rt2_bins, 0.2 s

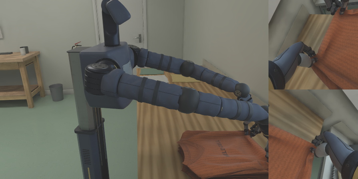R 733 -108 888, -22 -3 -97, 97 12 -22, 4, tips 15 42 122, 21 61 125, 4 61 125, -12 56 122, -27 58 109. L 693 101 887, -22 7 -97, -93 29 23, 2, tips 20 -41 123, 21 -60 126, 4 -57 125, -12 -52 122, -27 -53 110. Base. Camera 405 -955 1490, -25 91 -34, 97 25 -4

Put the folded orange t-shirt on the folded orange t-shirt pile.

0 128 128 128 128 128 128 255 127 127 129 128 128 128 128 128 128 128 128 128 128 128 128 128 128 128 128 128 128 255 127 132 131 128 126 129 128 127 129 128 128 128 128 126 128 128 128 128
